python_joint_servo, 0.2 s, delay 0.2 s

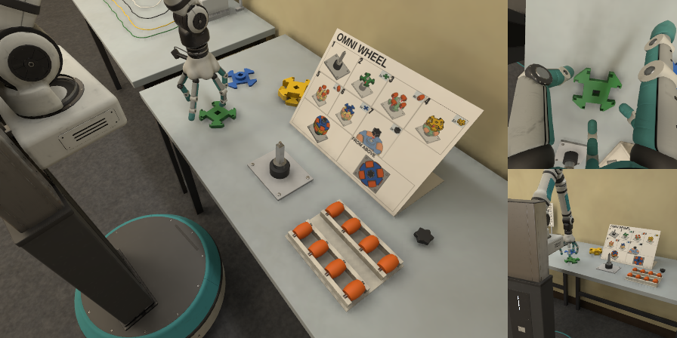R joints 0 28 131 0 21 43, 446 0 76, 0 0 -100, 74 -67 0, 98, tips 0 -57 147, 110 -35 132, 33 46 147, -33 46 146, -110 -35 132. Torso joints 732. Base. Camera 16 -723 711, 40 49 -77, 73 -68 -5
arm.servo_j([0.001, 0.491, 2.283, -0.006, 0.362, 0.743])
arm.gripper.move(0.098)
arm.move_thumb(0.000, -0.057, 0.147)
arm.move_index(0.110, -0.035, 0.132)
arm.move_middle(0.033, 0.046, 0.147)
arm.move_ring(-0.033, 0.046, 0.146)
arm.move_little(-0.110, -0.035, 0.132)
torso.move(0.732)
base.move(0.000, 0.000, 0.000)

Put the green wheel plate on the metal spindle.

arm.servo_j([0.000, 0.507, 2.272, -0.001, 0.367, 0.738])
arm.move_index(0.114, -0.037, 0.128)
arm.move_middle(0.033, 0.047, 0.147)
arm.move_ring(-0.033, 0.047, 0.147)
arm.move_little(-0.113, -0.036, 0.129)
